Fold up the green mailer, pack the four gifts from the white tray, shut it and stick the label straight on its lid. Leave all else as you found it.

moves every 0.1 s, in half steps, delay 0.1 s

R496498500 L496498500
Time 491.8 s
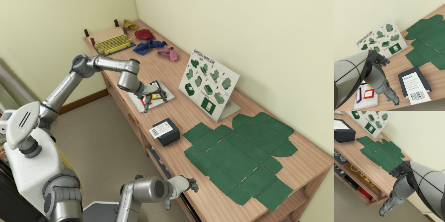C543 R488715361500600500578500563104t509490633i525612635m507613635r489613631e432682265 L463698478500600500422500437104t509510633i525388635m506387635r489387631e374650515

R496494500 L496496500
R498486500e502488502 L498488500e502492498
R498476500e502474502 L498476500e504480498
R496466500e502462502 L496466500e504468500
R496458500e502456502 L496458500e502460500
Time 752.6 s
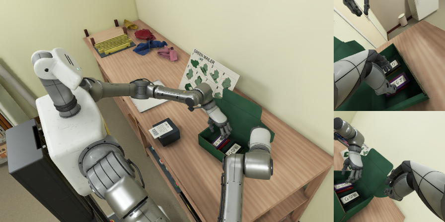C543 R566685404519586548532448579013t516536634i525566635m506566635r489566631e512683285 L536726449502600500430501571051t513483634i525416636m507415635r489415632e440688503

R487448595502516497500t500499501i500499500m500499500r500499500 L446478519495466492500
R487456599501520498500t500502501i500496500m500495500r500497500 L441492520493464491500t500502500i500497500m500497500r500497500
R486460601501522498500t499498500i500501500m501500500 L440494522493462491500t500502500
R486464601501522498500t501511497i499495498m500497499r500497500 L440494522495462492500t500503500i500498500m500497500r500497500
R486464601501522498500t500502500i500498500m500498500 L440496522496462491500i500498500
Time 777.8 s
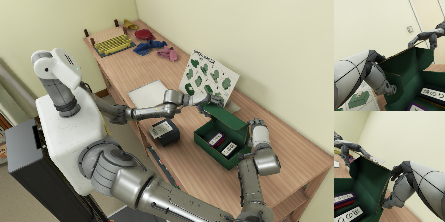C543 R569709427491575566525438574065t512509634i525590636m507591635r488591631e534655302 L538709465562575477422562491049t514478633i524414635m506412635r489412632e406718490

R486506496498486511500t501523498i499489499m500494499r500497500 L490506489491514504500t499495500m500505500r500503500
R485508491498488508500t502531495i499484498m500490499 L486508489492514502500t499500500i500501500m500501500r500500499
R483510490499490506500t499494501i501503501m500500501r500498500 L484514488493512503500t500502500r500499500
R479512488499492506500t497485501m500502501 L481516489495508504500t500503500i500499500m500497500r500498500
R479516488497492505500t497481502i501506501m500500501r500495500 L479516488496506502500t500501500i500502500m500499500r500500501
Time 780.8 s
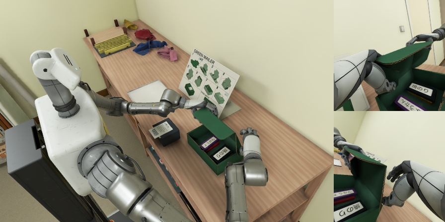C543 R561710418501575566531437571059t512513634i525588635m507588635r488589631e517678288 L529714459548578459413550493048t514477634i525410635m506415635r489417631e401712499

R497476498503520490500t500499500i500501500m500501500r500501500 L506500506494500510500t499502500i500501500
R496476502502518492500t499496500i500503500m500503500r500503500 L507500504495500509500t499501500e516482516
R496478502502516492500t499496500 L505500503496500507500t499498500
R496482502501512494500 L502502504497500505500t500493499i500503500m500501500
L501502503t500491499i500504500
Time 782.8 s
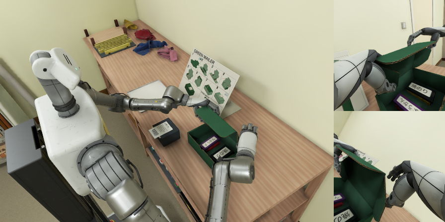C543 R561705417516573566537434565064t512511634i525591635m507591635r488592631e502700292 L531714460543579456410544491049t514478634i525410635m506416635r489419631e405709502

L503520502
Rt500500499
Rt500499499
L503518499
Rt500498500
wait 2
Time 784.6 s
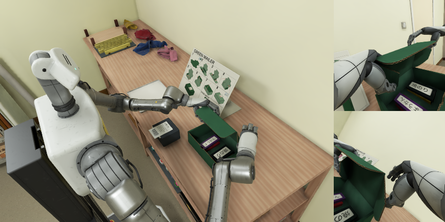C543 R561705417516573566537434565066t512509634i525591635m507591635r488592631e503700292 L531714460543579457410543491050t514479634i525410635m506416635r489419631e405709502

L498488499497502501500t500499500i500502500
L496482502503508490500t500499500i500501500
L493478503511516478500t500499500i500499500
L490478508515520474500t500500499i500498500m500499500r500499500
L488480516515516474500t500499500i500499500
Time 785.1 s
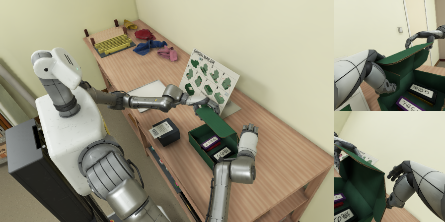C543 R562705417516573566537434565066t512509633i525591635m507591635r488592631e503700292 L531711460547577457415553502051t514480634i525410635m506415635r489419631e403705507

Rt500501501 L482484522515502479500t500499500i500499500
L476490525513488487500t500501500i500498500m500498500r500498500
L471492532511480490500t499505500i500494500m500495500r500494500
L471494541510482492500i500498500m500498500r500496500
L470496550508488495500t499507500i500496500m500496500r500494500
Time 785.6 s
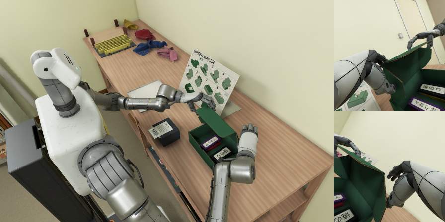C543 R562705417516573566537434565065t512510634i525591635m507591635r488592631e503700292 L525708469560574471423563503059t513484634i525405635m506411635r489414631e393710504

L469498556504492498500t500499500i499502500m500502500r500501500
L464500556i499505500m500504500
L457502549502498501500t501495500i500509500r500505500
L447504529507494509500t501496500i500511500m500505500r500504500
L439506505510490518500t500496500i500501500m500501500r500502500
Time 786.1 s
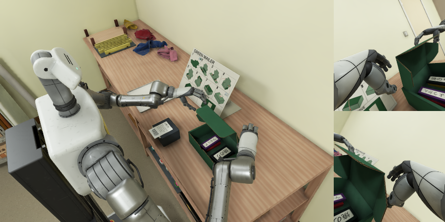C543 R562705418516573566537434565065t512510634i525591635m507591635r488592631e503700292 L515708482560576476422562501051t513482634i525413635m506415635r489416631e381705509

L432508480515486525500t501485497i499506499m500505499r500502500
Rt500499499 L427512463517482529500t500499500i500502500m500502500r500503500
L425514455517482529500t500499500i500505500m500505500r500504500
L430514453517482529500t500502501i501504500m500504500r500505500
L452518448513480529500i500505500m500504500
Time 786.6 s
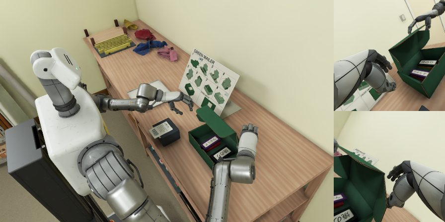C543 R561705417516573566537434565065t512510633i525591635m507591635r488592631e503700292 L497712474542591496409542496041t514477634i525419635m506421635r489421631e375710504

L479518438509476524500t500497500i500504500m500504500r500504500
L510520425503470518500i500504500r500502500
L535522414499468513500t500496500i500502500m500501500r500503500e614556408
Rt500500501 L550522406497466512500t501485497i499508499m500504499e623546397
L552522405497466512500t500499500i500502500m500502500r500503500e619532392
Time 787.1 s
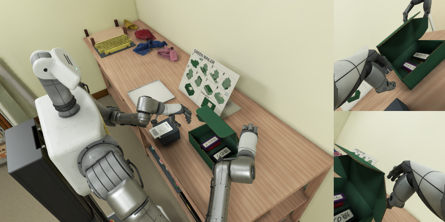C543 R562705417516574566537434565066t512509633i525591635m507591635r488592631e503700292 L499718456527596507408528472029t515471633i525425635m506425635r489426631e398723483

L549520411498468511500t500500501i500503501m500503501
Rt500501500 L542518423499472509500t499498500i500502500m500501500
L527512448499482506500t500502501i501500500m501500500
L513506475498490503500t500501500i500501500m500501500
L502500492
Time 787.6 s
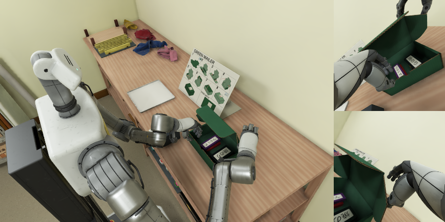C543 R562705417516573566537434565065t512510634i525591635m507591635r488592631e503700292 L509723439518598510414521453025t515469634i525428635m507428635r489428631e416726463

hold
hold
hold
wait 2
R495496501
hold
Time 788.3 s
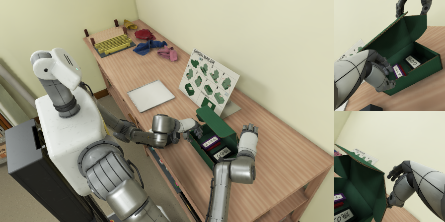C543 R562705417516573566537434565065t512510634i525591635m507591635r488592631e503700292 L509722439518598510415521452026t515470634i525429636m506429635r489428631e416726462

hold
hold
L504518505499504502500t500499500i500502500m500501500r500501500
L508538510497506505500t500494499i500504499m500502499r500503500
L508546510497506505500t500498500i500502500m500502500e487500518
L504544505t500495499i500503499m500502499r500504500
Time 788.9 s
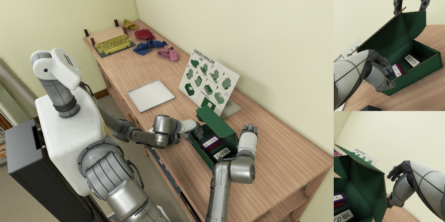C543 R561705417516573566537434565065t512510634i525591635m507591635r488592631e502700292 L510728440516598508413518454021t516468634i525431635m506430635r489429631e414726464

L501542503t501486496i499508498m500505499
L497538501t500500501i500501500m500502500
L497522501t500497499i500502500m500501500
Lt500489496i499507498m500504499
Lt499503501i501498501m500500501
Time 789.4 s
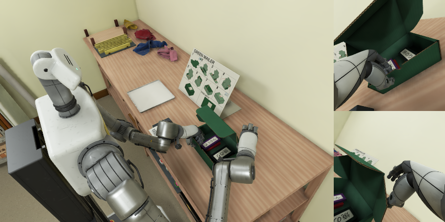C543 R561705417516573566537434565065t512510634i525591635m507591635r488592631e502700292 L511737440515599508412517455012t517462633i524435635m506433635r489432631e411727465

Li501498501r500501500
Lr500504500
Rt500499500 Lt500491497i499506498m500503498r500502500
Lt502477492i498513496m500507497
Lt500499501i500501501m500503500r500502500
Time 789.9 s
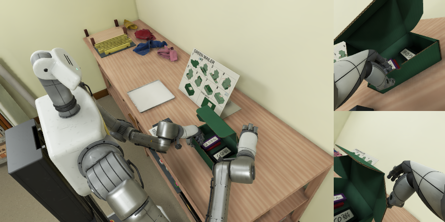C543 R561705417516573566537434565065t512510634i525591635m507591635r488592631e502700292 L511737440515598508412517455007t517460633i524438634m506435634r489435631e411727465

Lt498508503i501495502m500499502r500503500
Lt499496499i500503499m500499501r500504500
Lt502477490i498514494m500507497r500501500
Rt500500499 Lt503471487i498517493m500509496
Lt502479491i498513495m500506497r500504500
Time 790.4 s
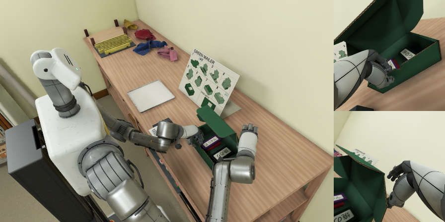C543 R561705417516573566537434565065t512510634i525591635m507591635r488592631e502700292 L511737440515599508412517455000t518454632i524441634m506439634r489438631e411727465

Lt502478490i497514494m500506498
Lt502476488i497516493m499506497r500505498
Lt502474487i497517493m499508497r500506497
Rt500500501 L497502501t502474487
L497504501t502473487r500505498
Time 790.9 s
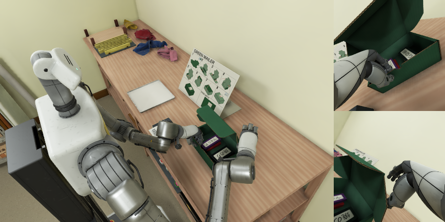C543 R561705417516573566537434565065t512510633i525591635m507591635r488592631e502700292 L511737440515598508412517455000t518454632i524441634m506440634r489439631e411727465

L497508501t502473486i498517492r500504498
R497498501 L497510501t502473487
L497510501t502474487
Lt502474487
Lt502474487
Lt502474487
R497498498500502500500t500501500i500498500m500498500r500498500 Lt502474487
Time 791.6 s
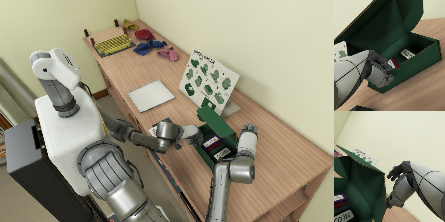C543 R561705417516573566537434565065t512510634i525591635m507591635r488592631e503700292 L511737440516598508412518455000t518454632i525441634m506440634r489439631e410727465

R493502489500508500500i500499500m500499500r500497500 Lt502474487
R489508479500514500500t500509500i499495500m500497500 Lt502474487
R487508478500516500500t501520498i499489499m500494499 Lt502474487
R487504487500512500500t501524497i499486499m500493499 Lt502474487
R487500499t500512498i500494499m500497499 Lt502474487
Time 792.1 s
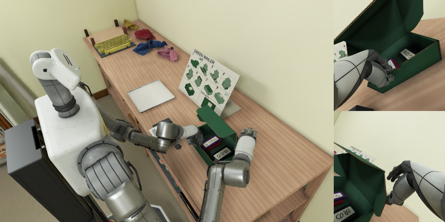C543 R559706413523573564544434561040t515527633i524581635m507585635r488589631e493708294 L511737440516598508412518455000t518454632i525441634m506440634r489439631e410727465

R486498508t498496500i500502500m500499500r500498500 Lt502474487
R487494513t497482502i501511501m500505501r500501500 Lt502474487
R487494518499498502500t498488502i500503501m500498501r500495500 Lt501474487
R488494521501496503500t498487501i500504501m500501501r500499500 Lt501474487
R488494521501496503500i500499500m500499500r500498500 Lt501474487
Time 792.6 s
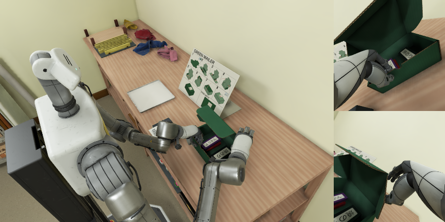C543 R557706416521574564544434561051t513517634i525585636m507585635r488586631e493710296 L511737440516598508412518455000t518454632i525441634m506440634r489439631e410727465

R489496522500494504500t498490500i500505500m500505500r500504500 Lt501474487
R489496522500494504500t498488499i500507500m500507500r500507500 Lt501474487i496518492
R489496522500492507500t498486499i500510500m500510500r500510500 Lt501474487
R489498522502490508500t499494499i500502500m500502500r500502500 Lt501474487
R489498522502488508500t499495500i500502500m500502500r500502500 L497510501t501474487i502518491
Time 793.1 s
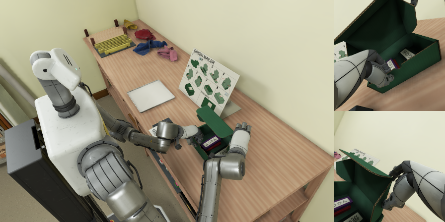C543 R554705421513574565543436564076t511502633i525594636m507594635r488595631e498707297 L511737440516598508412518456000t518454632i518441634m506440634r489439631e410727465

R491498518500488507500t499496500i500504500m500504500r500504500 Lt501474487i503519491
R493498512500492504500t499495500i500507500m500507500r500507500 Lt500474487
R496498507500496504500r500505500 Lt500475487i499518491
Rt500501500 Lt500475487
Lt500475487
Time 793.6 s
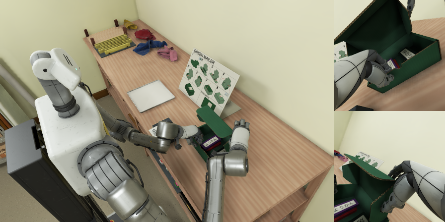C543 R553705424506575566541438567087t510496633i525599636m507599635r488600631e504702297 L511737440516598508412518455000t518454632i527442634m506440634r489439631e410727465

Rt501504500 Lt500475487i495517492
Rt501505500 Lt500475488r500503499
Rt501505501 Lt500475488
Rt501505501 Lt500475488
Rt501505501 Lt500475488r500504499
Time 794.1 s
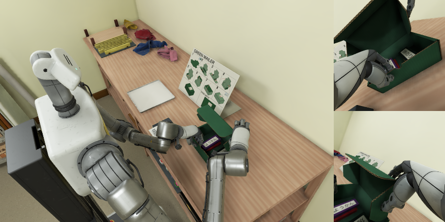C543 R553705424506575566541438567084t510499633i525599636m507600635r488600631e504702297 L511737440516598508412518455000t518454632i529442634m506440634r489439631e410727465

Lt500475488i492517492
Rt501506500 Lt500475488
Lt500475488i494519491
Rt501505500 Lt500475488i501519491
Lt500475488
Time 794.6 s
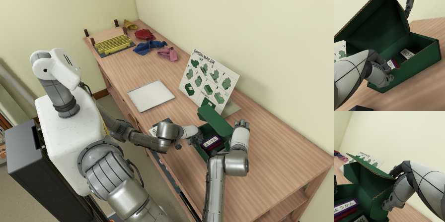C543 R553705424506575566541438567080t511503633i525599636m507600635r488600631e504702297 L511737440516598508412518455000t518454632i529442635m506440634r489439631e410727465

Lt500475488
Lt500475488r500504498
R496498502i500499500m500498500r500499500 Lt500475488
R493500512501496503500i500501500m499500500r500497500 Lt500475488i491519491
R489502522500490507500t501510501i500497500m500498500r500495500 Lt500475488i491519490
R490502524499488509500t501510501 Lt500475488i493520490
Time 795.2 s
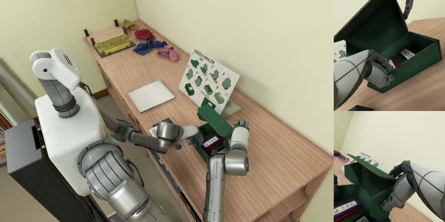C543 R552705426502575566540439568078t511504634i525599636m506599635r488597631e506700297 L511737440516598508412518455000t518454632i522441635m506440634r489439631e410727465

R491502523500488507500t500509500i500496500 Lt500475488i500519490
R493504524500490507500t500507500i500497500m500498500r500498500 Lt500476488i500519491
R496504519499492506500t500506500i500497500m500497500r500497500 Lt500476489r500504499
R497500505499498502500t500506500i500497500m500496500r500496500 Lt500476489
R496496491502506497500t500506500i500497500 Lt500476489i491520490
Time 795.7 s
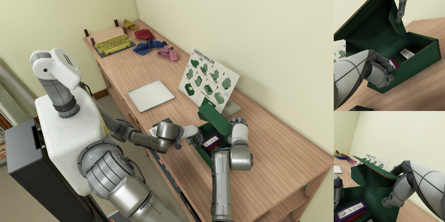C543 R551706430493575565538441572066t512512634i525594636m507595636r488592631e513694299 L511737441516598508412518455000t518454632i531442634m506441634r489440631e410727465

R495496481501510494500t500502500i500499500r500499500 Lt500475488
R497496477501510494500t499497500r500502500 Lt500475488
R501500475500510493500t499493500i500503500m500502500r500505500 Lt500475488i492521489r500504498
R505500473501512491500t499495500i500501500m499500500r500503500 Lt500475488
R506502471501512491500t499496500i500502500m500501500r500502500 Lt500475488
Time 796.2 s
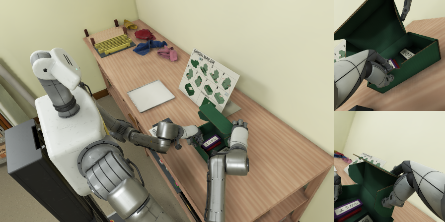C543 R552706424503575566541438567070t512508634i525594636m507594636r488595631e504701296 L511737440516598508412518455000t518454632i526441635m506440634r489439631e410727465

R506504471500512493500i500499500m500499500r500499500 Lt500476488i495521489
R507504474500512493500t500503500 Lt500476488
R508504475501512491500t500510500i500496500m500497500 Lt500476488
R506504483500508493500t500511500i500496500 Lt500476488
R502502492t500510499i500494500m500496499 Lt500476488
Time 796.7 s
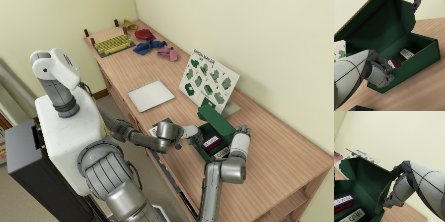C543 R554707417515574566543435563062t513514634i525591636m506592636r488594631e495707294 L511737440516598508412518455000t518454632i525441635m506440634r489439631e410727465

Rt499495500i500502500m500501500 Lt500476489
R497498501500502500500i500503500 Lt499476489
Rt499492500 Lt499476489
Lt499476488
Lt499476488
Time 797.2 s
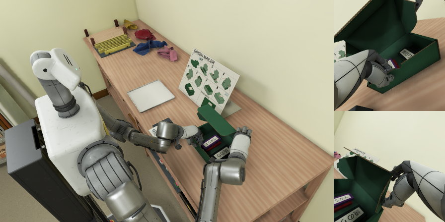C543 R555707417516574565544435563068t512509634i525593636m507593636r488594631e494707294 L511737440516598508412518455000t518454632i525441635m506440634r489439631e410727465

Lt499482492i497516492m500506497r500503499
L497506501t500494498i499506498m500502499r500501500
L497504501t500501500i500499500m500499500r500499500
L497500501
L497498501
R497498501 L497494501
L497492501t500501500i499499500m500498500r500498500
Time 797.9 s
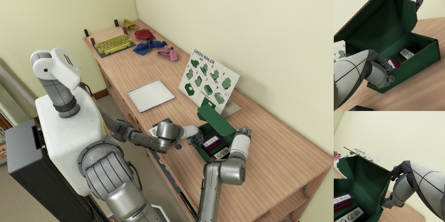C543 R555707417516574565544435563068t512509634i525593636m507593636r488594631e495708294 L511737440515599508412517455001t518456632i526439635m506439634r488438631e411727464

L497490501t499506500i500494500m500494500r500494500
L497488501t499505501i499496500m500497500r500497500
L496480500t499507501i500495500m500495500r500495500
L494470499t499505501r500498500e516494505
L490458501t499508501i500494500m501494501r500494500
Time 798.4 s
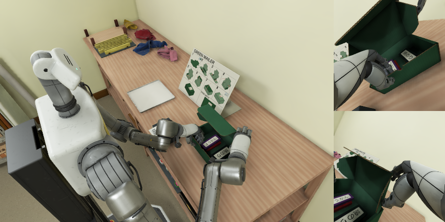C543 R555707417516574565544435563068t512509634i525593636m507593636r488594631e494707294 L511732440515598508412517455014t516463633i525433635m506433634r488432631e412726465

L485448510500502500500t499504501i500498501m501498501r500498500
L475446527500512496500t499506501i500495501m501495501r500496500
L467452548503522490500t500503500i500498500m500498500r500499500
L458462570504528486500t499505500i500495500m500495500r500495500e433484592
L451470585503532483500t500501500i500500499m500499500r500499500
